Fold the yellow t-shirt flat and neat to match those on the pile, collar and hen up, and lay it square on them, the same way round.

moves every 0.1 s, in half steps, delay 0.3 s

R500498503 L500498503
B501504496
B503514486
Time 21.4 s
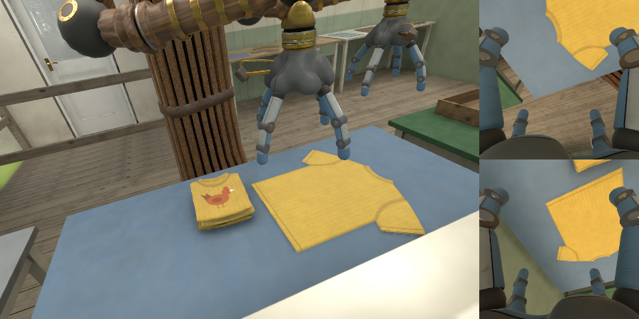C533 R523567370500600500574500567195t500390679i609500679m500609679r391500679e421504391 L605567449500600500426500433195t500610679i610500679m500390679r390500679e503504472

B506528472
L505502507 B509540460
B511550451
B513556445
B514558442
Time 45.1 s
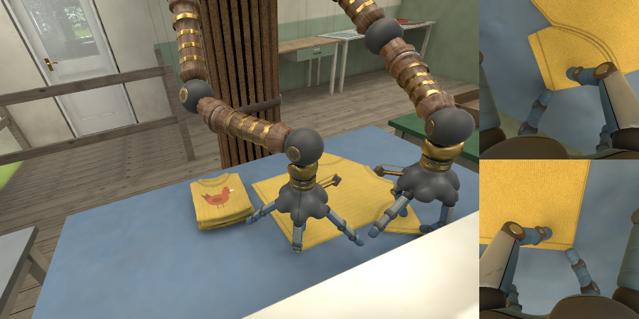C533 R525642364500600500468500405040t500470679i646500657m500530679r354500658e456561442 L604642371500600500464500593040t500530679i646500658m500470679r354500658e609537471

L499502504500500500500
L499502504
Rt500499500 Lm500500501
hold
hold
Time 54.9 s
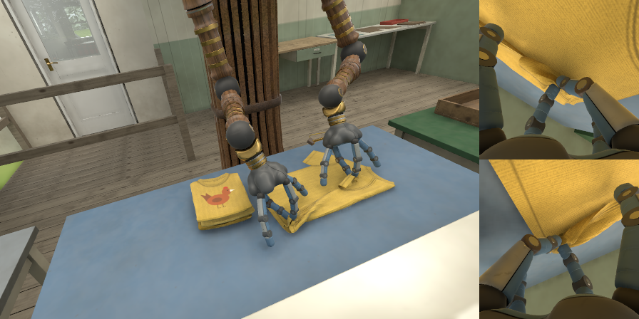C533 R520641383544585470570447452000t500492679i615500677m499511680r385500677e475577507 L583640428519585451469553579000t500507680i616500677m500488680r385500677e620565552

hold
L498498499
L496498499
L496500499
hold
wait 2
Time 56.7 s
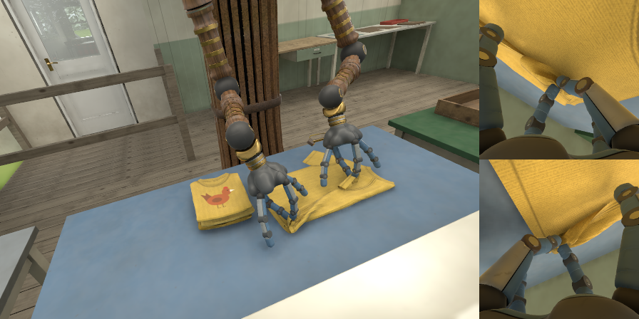C533 R520641383544585470570447452000t500492679i615500677m499510679r385500677e475577507 L583640426518585451469553579000t500507680i616500677m500488680r385500677e619566551

L498498499
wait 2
R497498503t500531476i501500500m501454461r499500500 L497498503t500466474
R494498504500498500500t500521484i508500496m501466473r492500496 L496498505t500477482i508500496m500535473r492500496
R494498504t500500495i517500491m501492491r483500491 L498498506t500500494i520500489m500509491r480500489
R494498504t500486500i526500484m502512499r478500487 L498496506t500519501i522500487m500489498r479500488
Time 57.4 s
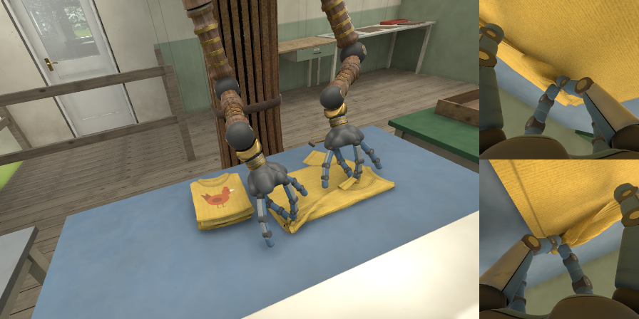C533 R520641383544585470570447452000t500492679i615500677m499510679r385500677e475577507 L583641425518585451469553579000t500507680i616500677m500488680r385500677e619566551

R496498505t500484501i519500487m502517501r478500485 L498496506t500517500i520500486m500485500r484500489
R494498504t500484502i514500489m501519503r485500488 L497498508t500516501i514500489m500482503r486500489
R494498504t500494501m500509502 L495500507t500505500m500491503
R494496504 L496498505t500500499m500498501
R494496504t500501500m500499500 L496498505t500498500i501500499
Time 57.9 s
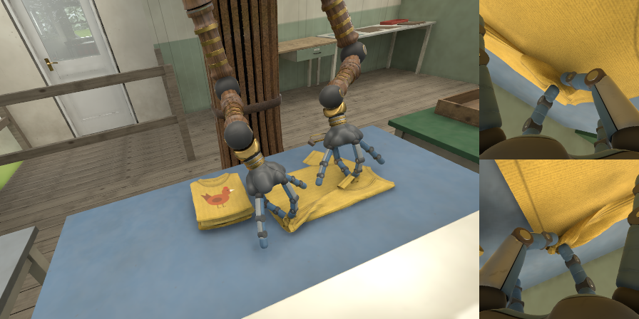C533 R519640384544585470570447453023t500477678i640500662m500520678r360500663e475577508 L583640426518585451469553579024t500524679i640500663m500480677r363500665e620565551

R494498504t500506497i497500502m500491496r502500502 L498498506
Rt500501500i501500499m500499500r499500500 L498498506
R497498501i501500499
hold
hold
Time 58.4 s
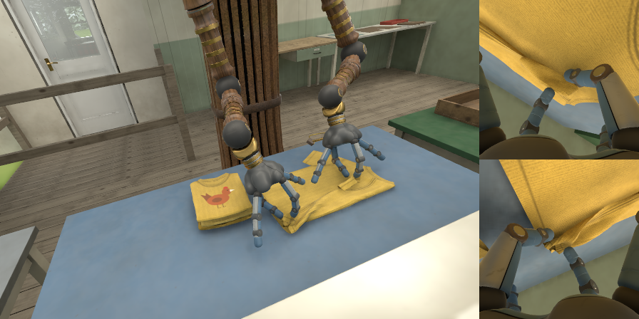C533 R518640385544585470570447453025t500477677i644500659m500522677r355500658e476577509 L582640428518585451469553579030t500525679i646500658m500475679r355500658e620565552

hold
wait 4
R498488499501496503500t500498500m500503500 L498488499504508500500t500502500m500498500
R501478498504490508500 L498480499508514501500
R501474498505488510500m500502500 L500476500510518502500
R501478498507488509500 L500478500512518502500
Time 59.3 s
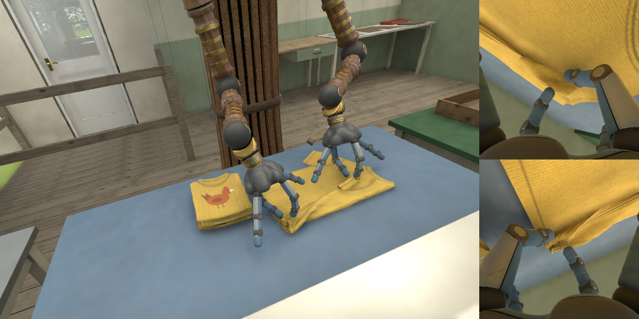C533 R518640384544585471571447453030t500475679i645500658m500524679r354500657e476577509 L582640428518585451470552580030t500525679i646500657m500475679r355500658e620565552

R501478496507488509500 L498480499511516504500
R501482498505488508500 L498482499511516504500
R503486499505488508500 L499484497512518502500
R503490497505488508500e419494430 L499488497510518502500
R502494494505486510500e421490426 L499494497511522500500
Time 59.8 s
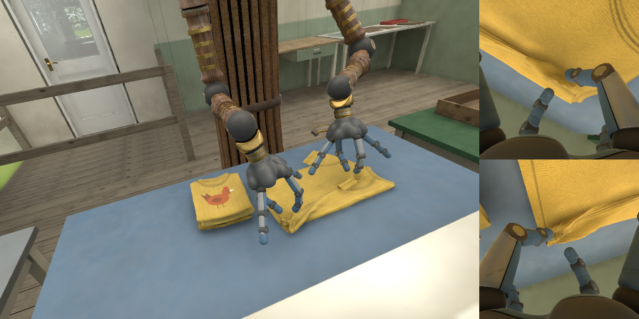C533 R519634383538590480580457459034t500473679i646500658m500527679r354500657e464579499 L582634427509590458482543588034t500527679i646500657m500473679r355500658e627561548

R500496494503484510500 L500496496510528497500
R505494491502482507500 L498496493510530497500
R506494489502482507500 L502496490510530497500
R509496486501480509500 L502498488510530497500
R510496485501480509500 L501496485510528497500
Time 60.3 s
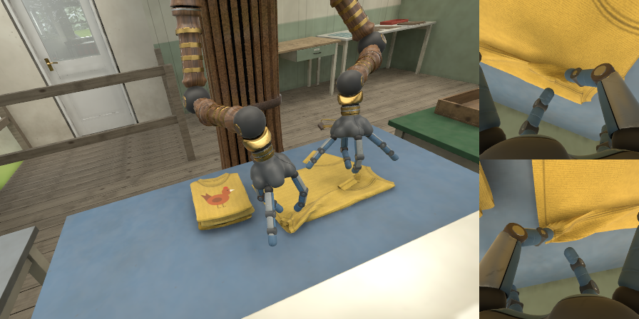C533 R520632382531594488589467468034t500473679i646500658m500527679r354500657e446577482 L582632426501594466503534594034t500527679i646500657m500473679r355500658e634556540

R509496482502482507500 L502496484510528497500
R509496482502482507500e486470429 L501496481510530497500
R511496483501482509500e492468431 L501498479510530497500
R511496483501482509500 L501498479508530496500
R510498485501482509500 L501496479508530496500
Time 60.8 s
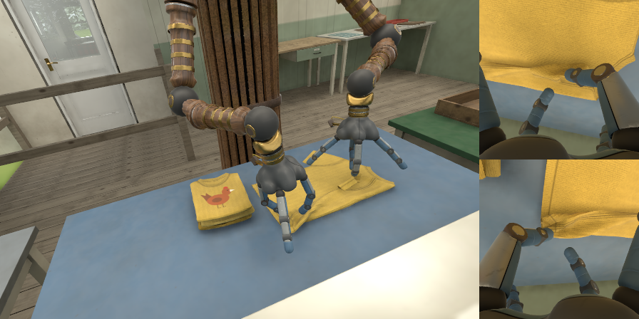C533 R522632378524597494596475484034t500473679i646500658m500527679r354500657e439571464 L582632422495597476530524592034t500527679i646500657m500473679r355500658e640549528

R510496485501482509500 L503496480510530497500
R510496485501484509500 L501496481510530497500
R508496484501484509500 L501498481510528497500
R507498488501482509500 L500498483508528496500
R508500490500482506500 L499498485505528498500
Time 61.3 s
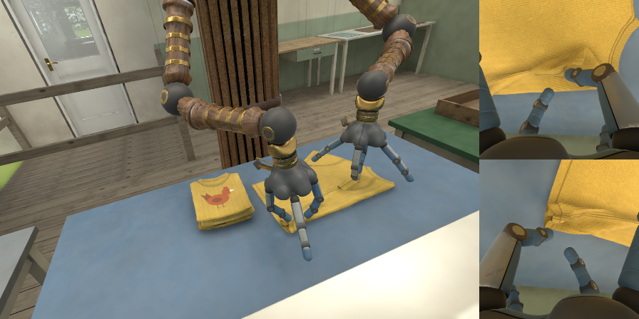C533 R525631372515599499599485502034t500473679i646500658m500527679r354500657e439562445 L583632416493599487559514580034t500527679i646500657m500473679r355500658e644539510

R507502492500484506500 L500502487504526495500
R505504491498486506500 L500504487504524495500
R505508491498486506500 L500508487504524495500
R505510491498484506500 L501510485502526494500
R505514493498484506500 L500514487502526494500
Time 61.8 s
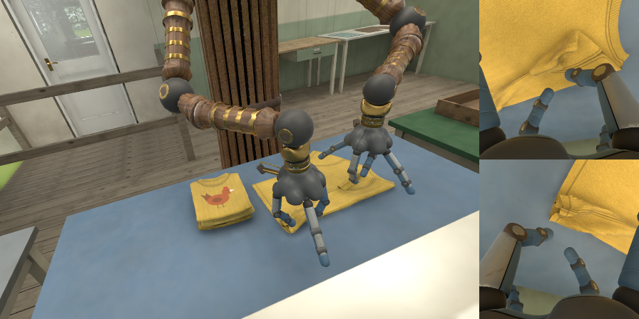C533 R527632369508600501598492517034t500473679i646500658m500527679r354500657e442557437 L583632412494600495576508564034t500527679i646500657m500473679r355500658e643534501

R505516493498486506500 L500516487502524494500
R505516493498486506500 L500514487504524495500
R504516495498486506500 L500514487504524495500
L500508494501514496500
R500500500
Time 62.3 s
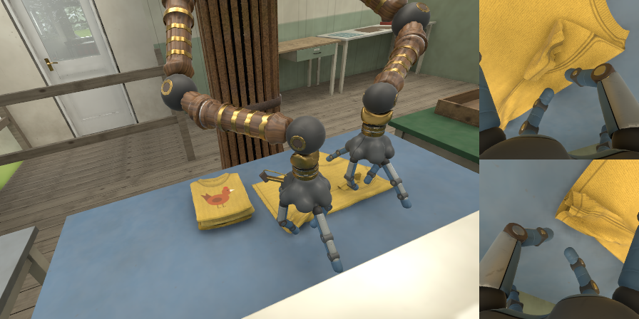C533 R529637366501600501595498532034t500473679i646500658m500527679r354500657e447553431 L583637408498600500591502542034t500527679i646500657m500473679r355500658e639530490

hold
hold
hold
hold
R499500502500498500500 L500500500
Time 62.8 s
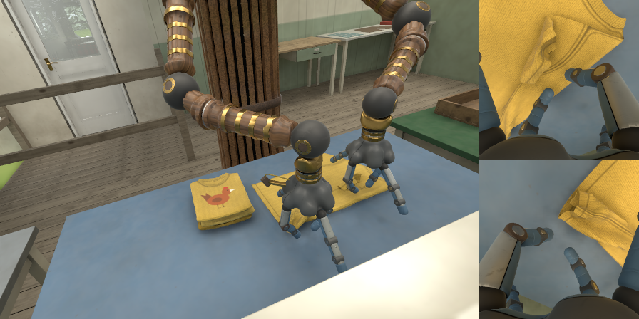C533 R529638366500600500594500535034t500473679i646500658m500527679r354500657e448552430 L583638407500600500593500536034t500527679i646500657m500473679r355500658e638530487

hold
hold
hold
R498506506 L500506506e498498495
R497514508 L501514509
R497516509 L501516509
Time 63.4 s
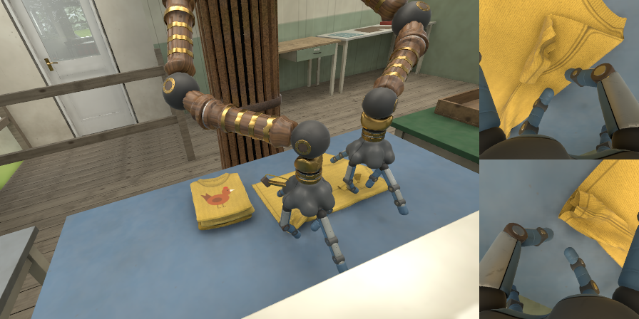C533 R529638366500600500593500536034t500473679i646500658m500527679r354500657e448552430 L584638406500600500593500536034t500527679i646500657m500473679r355500658e638530487

R497512509 L498514510
R497506509 L498510510
R496502511 L498504512
R495500513 L498500512
R495500513 L497498514
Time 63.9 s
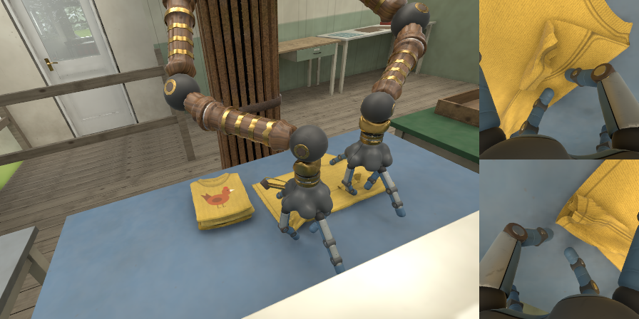C533 R529642367500600500593500536034t500473679i646500658m500527679r354500657e448554432 L583642408500600500593500536034t500527679i646500657m500473679r355500658e637531488

R495498513 L496498516
R493498514e494500500 L494498517
R492498516 L494498517
R493498519 L493498519
R492500521 L493500519
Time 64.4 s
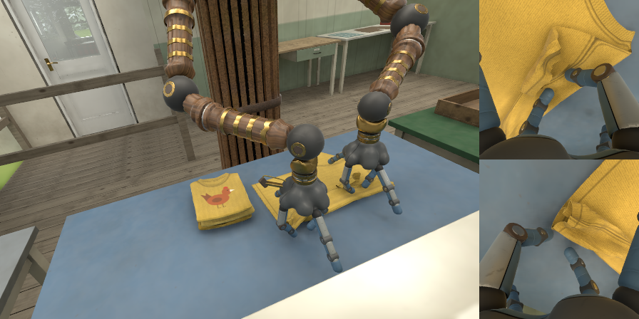C533 R527642371500600500593500536034t500473679i646500658m500527679r354500657e445555434 L583642412500600500593500536034t500527679i646500657m500473679r355500658e639532491

R490500520 L492500521
R492498521 L492498523
R490498520 L491498524
R490498522 L489498524
R489500524 L489500524
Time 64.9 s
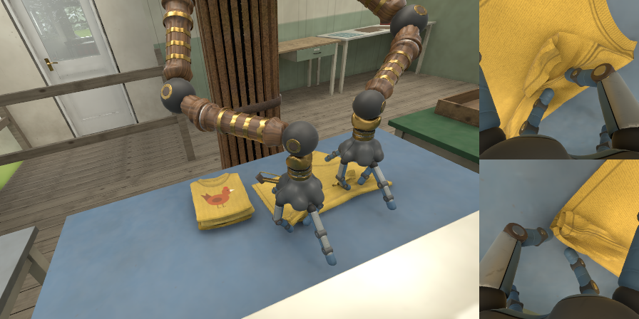C533 R526642375500600500593500536034t500473679i646500658m500527679r354500657e443558437 L581642416500600500593500536034t500527679i646500657m500473679r355500658e640533493

R490500526 L488500526e502500505
R489498524 L487498525e504498506
R494498517 L492498516
hold
hold
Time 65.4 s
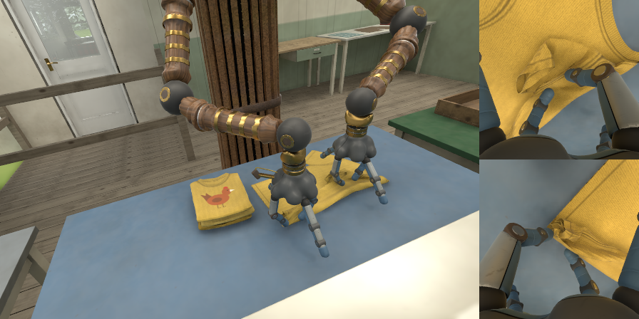C533 R523642381500600500593500536034t500473679i646500658m500527679r354500657e439561444 L578642423500600500593500536034t500527679i646500657m500473679r355500658e641533497

hold
hold
R497498501
R498492499500502500500 L499492502
R501482498500504500500 L500482500500496500500
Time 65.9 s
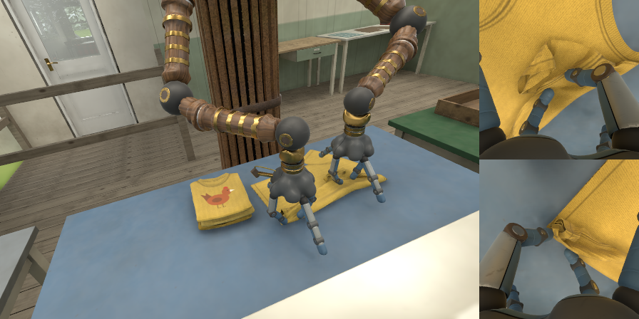C533 R523642382500600500593500536034t500473679i646500658m500527679r354500657e439561444 L578643424500600500593500536034t500527679i646500657m500473679r355500658e641533497

R503474499500506500500 L501476498500494500500
R501474498500506500500 L501476498500494500500
R501478498500506500500 L500478500500494500500
R501480498500506500500 L500480500500494500500
R498482499500510500500 L500484500500488500500
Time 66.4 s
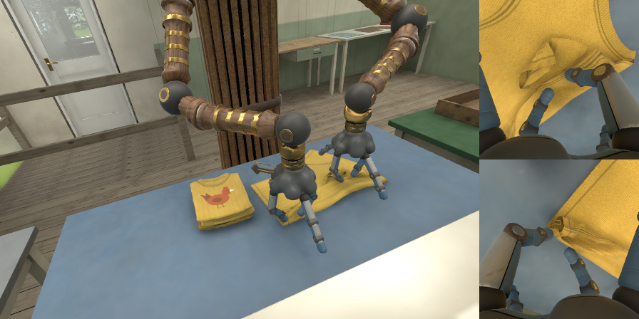C533 R523638381500600500594500533034t500473679i646500658m500527679r354500657e439561444 L578639423500600500592500539034t500527679i646500657m500473679r355500658e642533497

R496486499500520500500 L499486502500478500500
R497490501500526500500 L499488504500470500500
R497490501500526500500 L499490502500468500500
R497488501500526500500 L501492503500468500500
R497490501500526500500 L499492504500468500500e495512509
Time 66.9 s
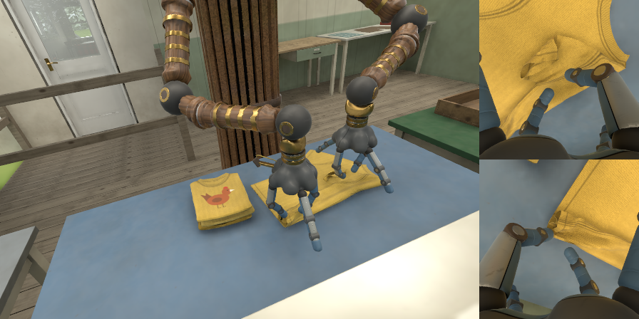C533 R523634380500600500598500521034t500473679i646500658m500527679r354500657e439561444 L578634423500600500586500551034t500527679i646500657m500473679r355500658e643533499

R497490503500526500500 L499490504500468500500
R497490503500526500500e504500500 L500490504498468499500
R497490501500526500500 L500492504498468499500
R495490502500526500500 L498492506500468500500
R495492502500526500500 L500492506500468500500
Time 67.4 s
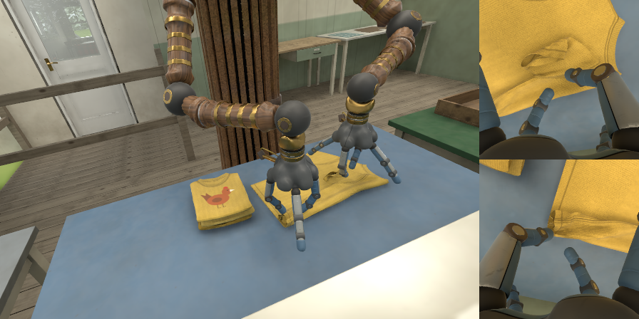C533 R522631380500600500600500495034t500473679i646500658m500527679r354500657e441563446 L578632423499600500566500575034t500527679i646500657m500473679r355500658e642537502

R495492502500528500500 L502492505501468498500
R497492503499528502500 L500494506500468500500
R496492505499526502500 L500494506500468500500
R494494504500526500500 L500492506500468500500e490514509
R494494504500526500500 L499492508500468500500e491512507
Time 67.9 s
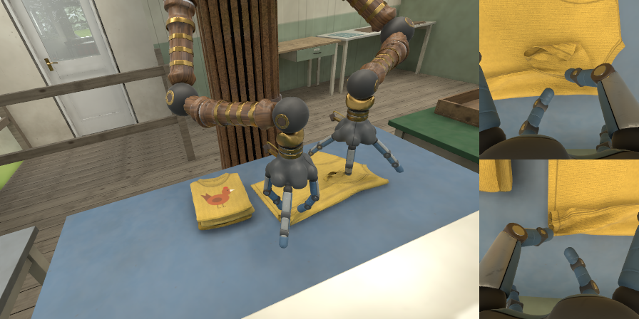C533 R521629380500600500594500467034t500473679i646500658m500527679r354500657e443565449 L579630425500600500536500593034t500527679i646500657m500473679r355500658e639543509

R492494504498526499500 L499494508500468500500
R492494505498526499500 L499496508500468500500
R492496505500526500500 L501496509501468498500
R492494505500526500500 L500496511501468498500
R493496506500526500500 L500496511500468500500
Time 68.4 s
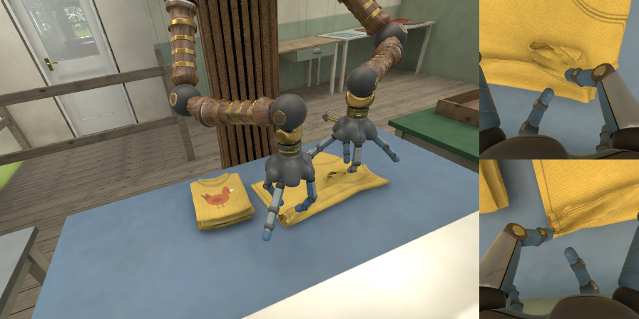C533 R520628381501600500583499444034t500473679i646500658m500527679r354500657e444567454 L579629426499600500506500600034t500527679i646500657m500473679r355500658e636548513

R493498508500526500500 L498498510500468500500
R491498507500526500500 L500498511500468500500
R489498507500526500500 L500498511500468500500
R492498505500520500500 L501498509501476498500e490510509
R496498505499510502500 L498500506501490498500e498502499
